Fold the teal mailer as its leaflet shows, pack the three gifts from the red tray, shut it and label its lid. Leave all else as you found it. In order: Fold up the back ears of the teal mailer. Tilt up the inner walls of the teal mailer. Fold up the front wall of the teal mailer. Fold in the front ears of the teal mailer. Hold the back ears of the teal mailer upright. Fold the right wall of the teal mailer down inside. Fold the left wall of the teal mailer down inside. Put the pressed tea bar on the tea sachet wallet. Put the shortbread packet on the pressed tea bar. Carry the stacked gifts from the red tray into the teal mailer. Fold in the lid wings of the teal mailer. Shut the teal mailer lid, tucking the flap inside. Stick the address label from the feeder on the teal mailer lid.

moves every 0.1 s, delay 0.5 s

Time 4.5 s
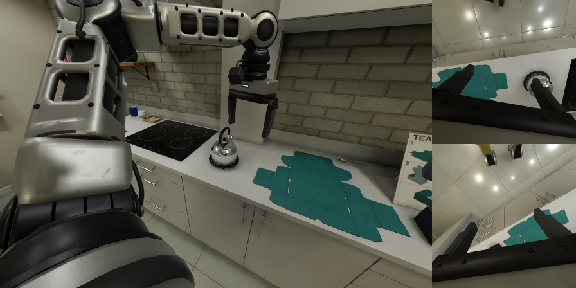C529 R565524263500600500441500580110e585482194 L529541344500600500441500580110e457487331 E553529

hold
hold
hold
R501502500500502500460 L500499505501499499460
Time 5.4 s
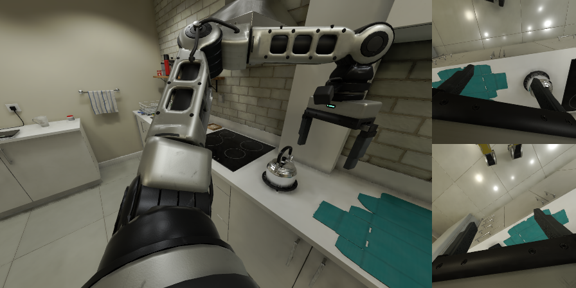C525 R572526240500600500469500595107e570483169 L563542328500600500469500595107e491488338 E572526

R516525496505530505500e502508484 L494484572524494480500
R515525495505529505500e503509484 L491482571525496479500
R514523494505528505500e502508484 L491482565525499480500
R510517495503521504500 L494487545520502485500
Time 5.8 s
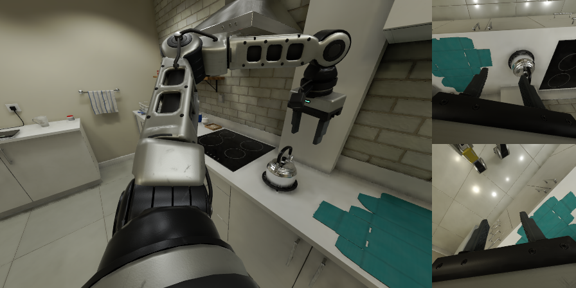C525 R578535239496600508502492600060e573487164 L563539352521595524456488589060e481491342 E572526

R506511497502513503500 L498493525514503490500
R505508497501509502500 L500495516511503493500
R505508497501509502500 L502495512510504494500e506557511
R504507498501509501500 L502494512510505494500e521578511
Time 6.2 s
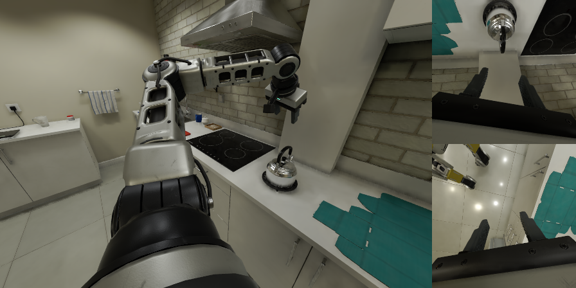C525 R585546237494598518545487588060e574491157 L561532383544571555443475579060e467503347 E572526

R504507498501509501500 L500497514510504493500e523572504
R506511495502514503500 L507497507514509491500e517563495
R510518491503522505500 L516500497521518490500
R512522489503528506500 L526503479524525490500
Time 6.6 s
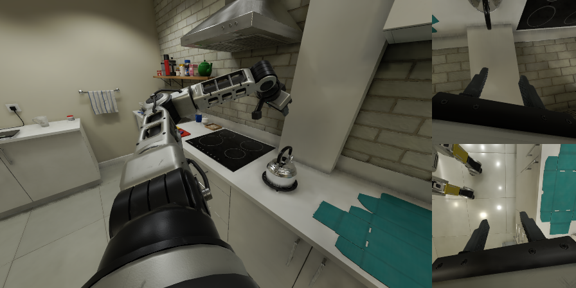C525 R588551235494597522563487577060e574493153 L560528394556552565443467575060e461522352 E572526

R513523489503530506500e496505487 L532507459523529492500
R512523487503530505500e498509485 L534510444521531494500
R512522485503529505500e501516482 L532513437520531497500
R511522484503529506500e502522480 L528515433519531499500
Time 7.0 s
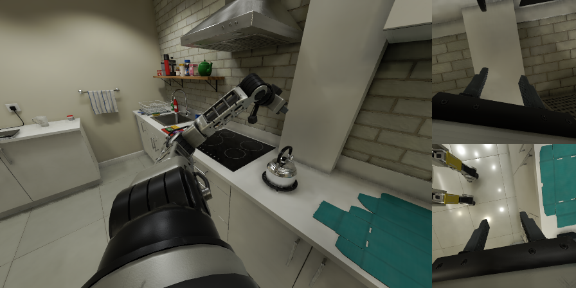C525 R590555233495596526577487563060e574494151 L562527397569532564449460576060e469551353 E572526

R510522483502530505500e501524480 L525517430517530500500
R510521482502530505500e500525480 L519520429517529502500
R510521481502530505500e498521481 L513523429518529503500e499487506
R509521479501530504500e496520482 L508527429519529505500e508498503
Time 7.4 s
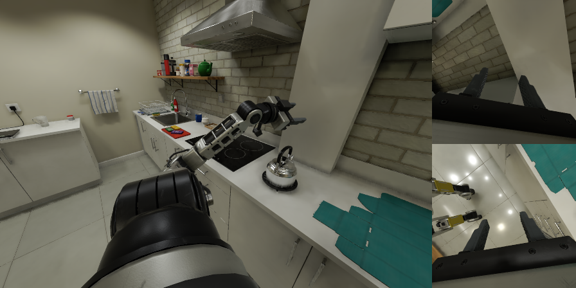C525 R596565228499595532597493524060e573498145 L575530379593507535476439575060e468569347 E572526

R508520478501530504500e494519482 L505529429520529505500e515504502
R507519477501530504500e493520482 L499532432522529506500
R507519475501530503500e491520481 L492538439524528508500
R506518474501530502500e489518481 L486542444526528510500
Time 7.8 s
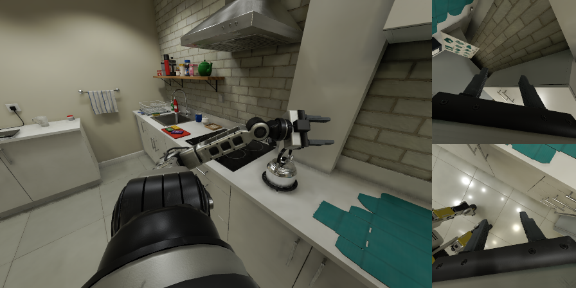C525 R600574221506594534598501480060e574508136 L585538349600504494506420560060e464565348 E572526

R505517473502530501500e488517484 L483544448527527510500
R504516472501531501500e488518484 L480545462529525510500
R504515471501531501500e487514485 L478545480531522510500
R503511479501523500500 L478544493533520509500
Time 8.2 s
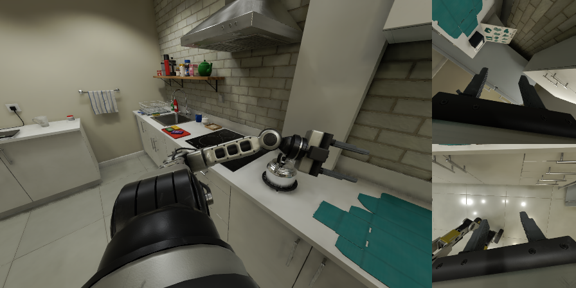C525 R603583211515594531579507440060e571516129 L586550321589519458531408525060e468565349 E572526

R501504491 L478543498534519509500
R500501498500502500500 L480536510535516509500
L484527527536512507500
L486520539537509506500
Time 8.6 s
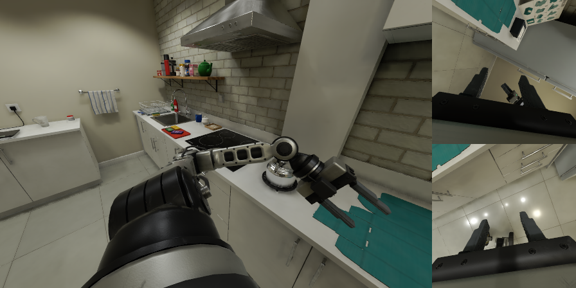C525 R605590200526594523545510411060e566524121 L578569302565551443543414472060e476564351 E572526

L487518542537509506500
L490512531528507504500
L496505514513503502500
hold
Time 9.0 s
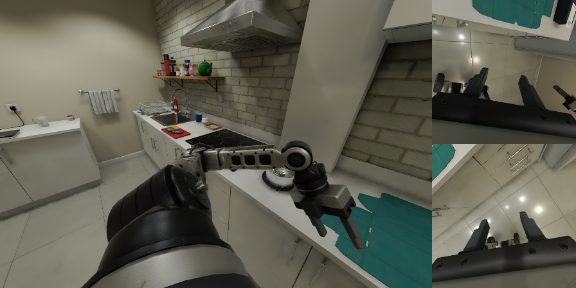C525 R606592195530593520531511406060e564526118 L569586304544583464539447424060e482562352 E572526

L500500500
hold
hold
Re499510497
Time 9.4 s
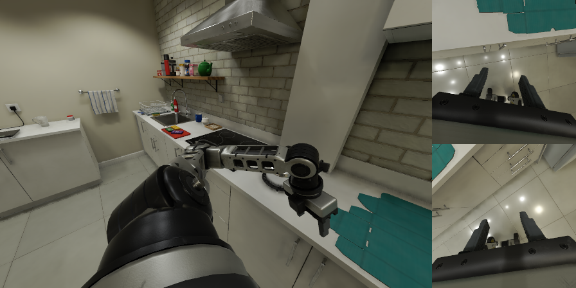C525 R606592195529593520531510406060e564526119 L565592319536593501531489406060e484559353 E572526

Re500517498
Re499517497
Re499513498
Re500512499
Re500511499
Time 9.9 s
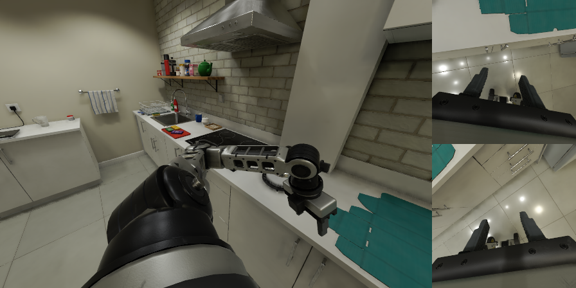C525 R606592195530593520531510406060e564526119 L565592319536593501531489406060e485559353 E572526

Re499512499 Le499501500
Re499513499 Le499501500
Re499511500
Re499511500
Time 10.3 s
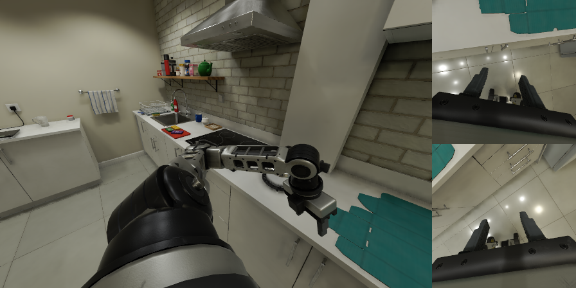C525 R606592195529593520531510406060e563533118 L565592319536593501531489406060e484559353 E572526

Re499512500
Re499515501
Re499515501
Re499513501
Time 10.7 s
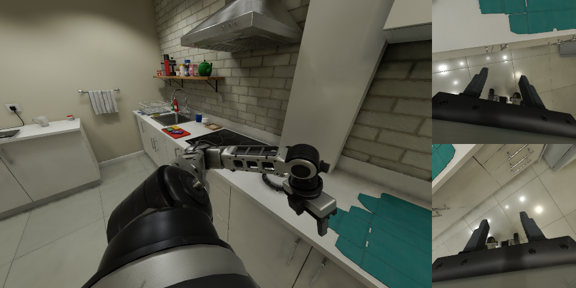C525 R606592195529593520531511406060e563538117 L565592319536593501531489406060e484559353 E572526

Re499515502
Re499516503
Re499518504
hold
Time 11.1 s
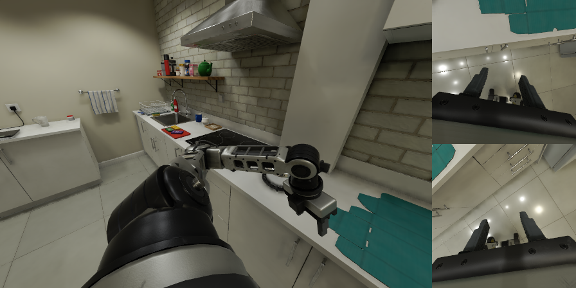C525 R606592195529593520531511406060e563543117 L565592319536593501531489406060e485559353 E572526

Re500508503
hold
hold
hold
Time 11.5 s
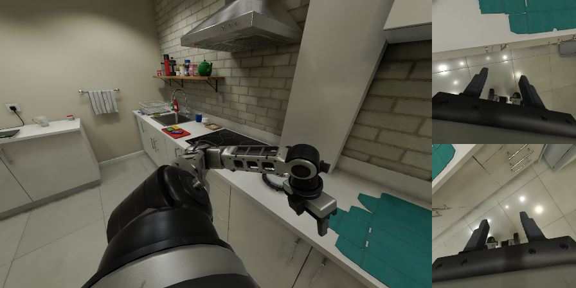C525 R606592195529593520531511406060e562550118 L565592319536593501531489406060e485559353 E572526

L501500500
L502499500500499499500
L505499500500497497500
L509498501499496494500
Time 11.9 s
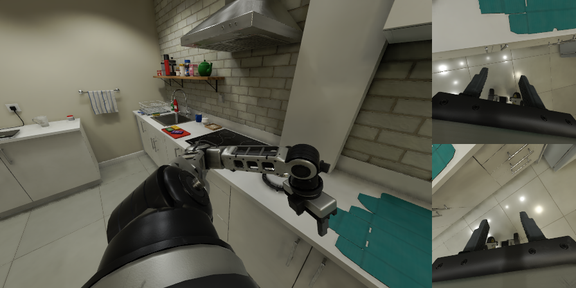C525 R606592195529593520531510406060e562554119 L565592319536593501531489406060e485559353 E572526

L514496501498495492500
L517494501497493490500e500499500
L520493501496492488500e499499500
L523491502495491486500e499499500
L526488501494490484500e500500500
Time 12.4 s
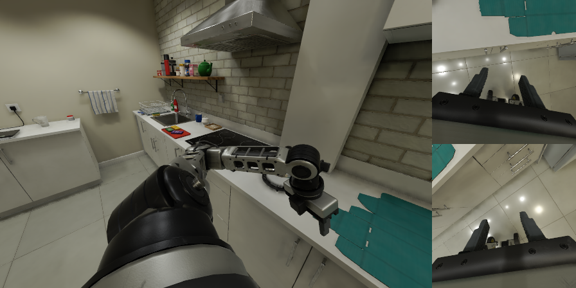C525 R606592195529593520531511406060e562554119 L566592319538592502533488406060e485559353 E572526

L528484501493490482500e499500500
L529481500491491480500e498501500
L528478498490493478500e496501500
L527474496489494477500e497501500
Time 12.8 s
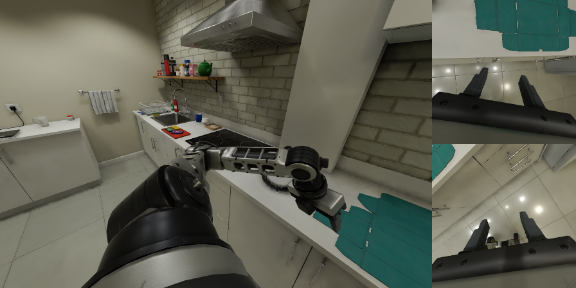C525 R606592195529593520531511406060e562554119 L574589319552585502540478411060e484560353 E572526

L526470493487496476500e498502499
L523468490486499476500e498502499
L519466486485502476500e497500500
L513465481484505477500e497500500
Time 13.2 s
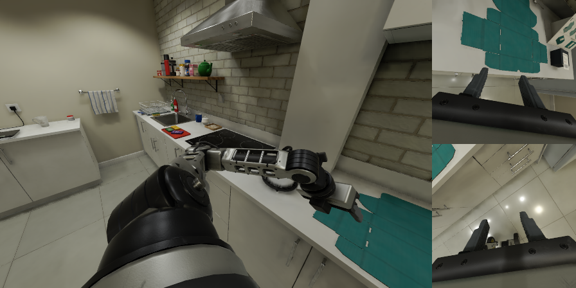C525 R606592195529593520531510406060e562554119 L586582319573568502543456421060e484560352 E572526

L507465476484510478500e496501500
L501468470484514480500e498502499
L494471465484518483500e498502499
L487476460485522486500e498502499
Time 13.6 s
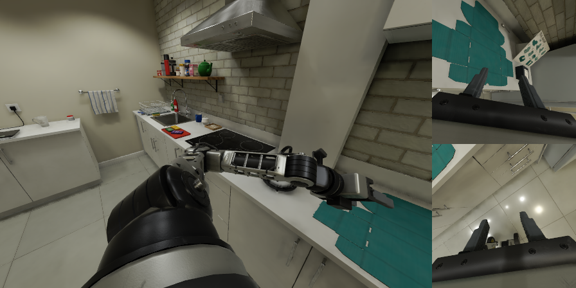C525 R606592195530593520531511406060e562554119 L597569316592539495526429434060e484561352 E572526

L479483458487526490500
L472491456489529494500e498503499
L466500456492531498500e498503499
L459511456496533504500e498501500
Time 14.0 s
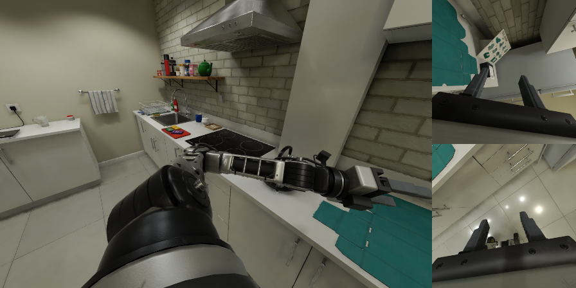C525 R606592195529593520531510406060e562554119 L599555305596506474492412452060e483561352 E572526

L457517462502531507500e498498501
L460522470510527506500e500498501
L466524478517522504500e502495502
L471528486521518505500e503495502
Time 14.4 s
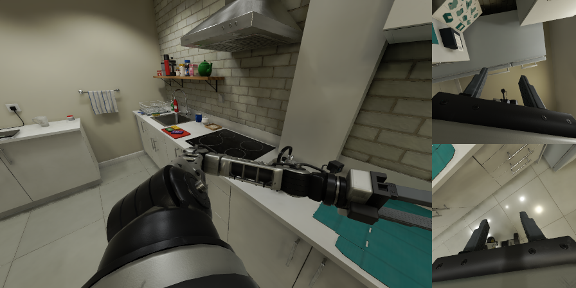C525 R606592195529593520531511406060e562554119 L589549286579487440467408477060e482562352 E572526

L476532494523514507500e503496502
L481536503525510508500e503495502
L485538511526506509500e503495501
L489538518527502509500e502496501
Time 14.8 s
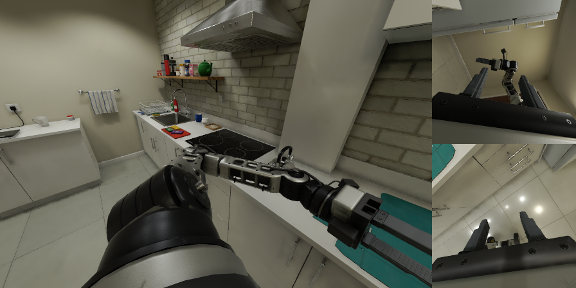C525 R606592195529593520531511406060e562554119 L572557272548498412467407485060e481562352 E572526

L494536524527499509500e503495502
L498532530527496509500e503497502
L501528535526492508500e502497501
L503523537524490506500e501497501
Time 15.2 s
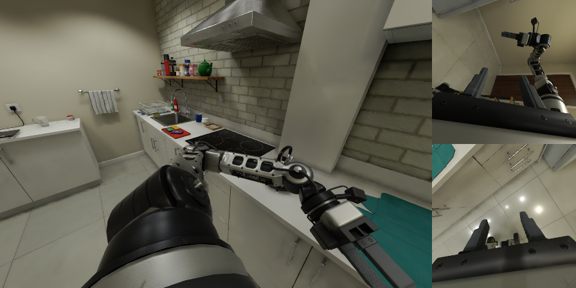C525 R606592195529593520531511406060e562554119 L562571270529533410472413459060e482560353 E572526

L504518539523488505500e502496501
L505514539521487504500e501497501
L506509538519487503500e502498501
L506505535517487501500
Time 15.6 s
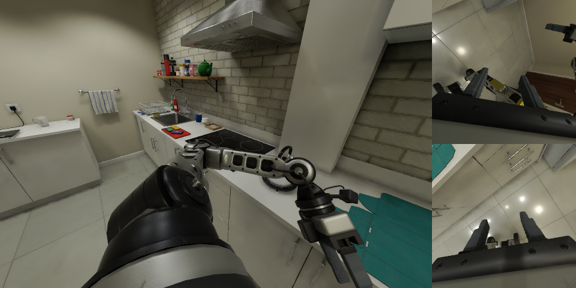C525 R606592195529593520531511406060e562554119 L560586282525568432484433427060e483558353 E572526

L505502532516487500500
L504500529514488500500
L503498526511489500500
L503498522509491499500
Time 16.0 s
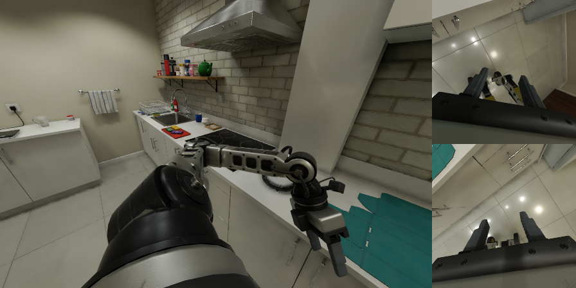C525 R606592195529593520531511406060e562554119 L562593298529588462503459409060e483556354 E572526

L502497517507493499500
L502497512505495499500
L501498507503496499500
L500500503502498500500
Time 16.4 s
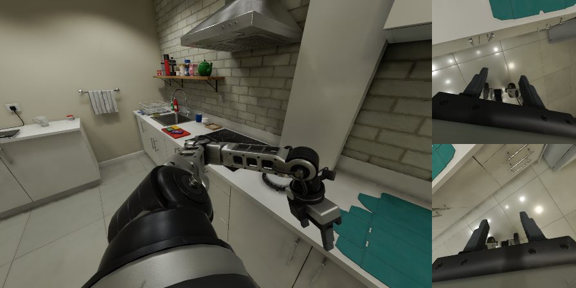C525 R606592195530593520531511406060e562554119 L564594312534593488521480404060e484555354 E572526

L500500501
hold
hold
hold
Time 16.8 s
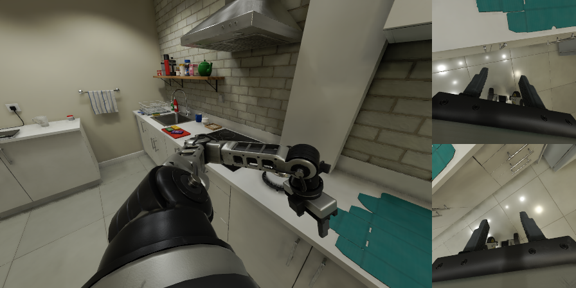C525 R606592195530593520531511406060e562554119 L565592318536593500530489405060e484554354 E572526

E492502
E471507
E440514
E406521
E377526
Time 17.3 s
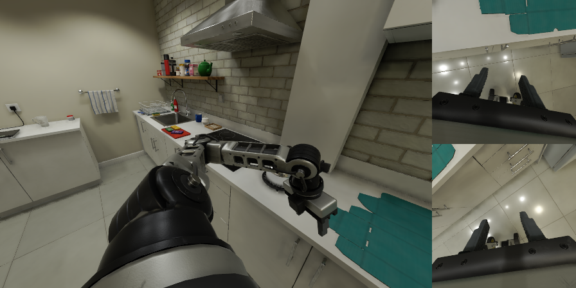C525 R606592195529593520531511406060e562554119 L565592319535594502531490406060e484554354 E572526

E357530
E349533
E351532
E365529
